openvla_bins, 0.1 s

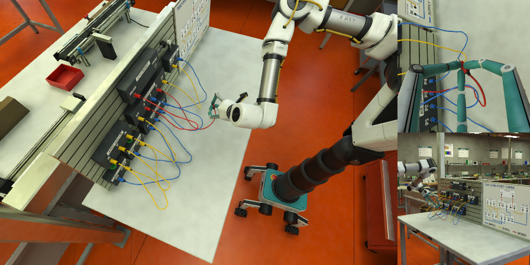R 69 -121 902, -28 -24 93, 25 92 31, 7, tips 0 -12 200, 8 1 196, -9 -1 196. Base. Camera 899, 2 -49 -87

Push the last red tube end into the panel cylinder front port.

114 117 118 130 119 112 12 128 128 128 128 128 128 128 128 128 128 128 128
